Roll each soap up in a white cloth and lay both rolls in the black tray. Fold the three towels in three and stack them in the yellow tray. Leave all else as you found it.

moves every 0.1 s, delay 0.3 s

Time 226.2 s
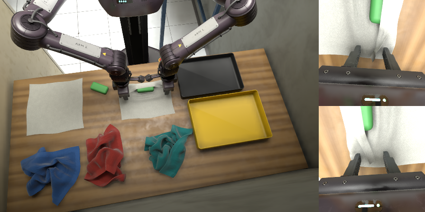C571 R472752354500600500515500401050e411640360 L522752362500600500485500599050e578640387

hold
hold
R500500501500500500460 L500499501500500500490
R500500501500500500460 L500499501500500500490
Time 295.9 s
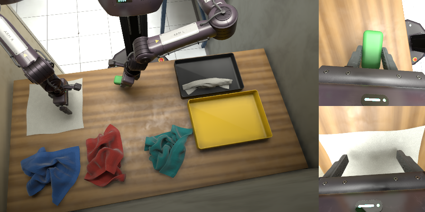C571 R410744340500600500515500401110e365644390 L476735364463593503511501599041e572647383

R508505503e504506495 L547496509501494501500e538496533
R506504503e501508497 L546497509500495500500
R503504502 L546497509500496500500
R502504501500501500500 L546498509500496500500
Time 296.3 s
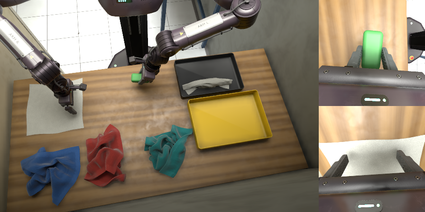C571 R414746341500600500515500401110e366645388 L496733367463593499499500600041e590646396

R502505502 L547499509500496500500
R502504501 L547498509500497500500
R502504501 L546498509500497500500
R502504501499501500500 L545498509500497500500
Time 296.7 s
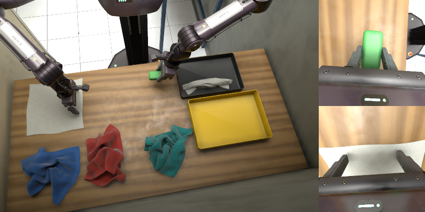C571 R415749341500600500514500401110e367647387 L517732370462593497492500600041e604646414

R501504501 L541499508500497499500
R501503502 L534499507500498499500
R500502501 L524499505501499500500
R500501500 L515499503500499500500
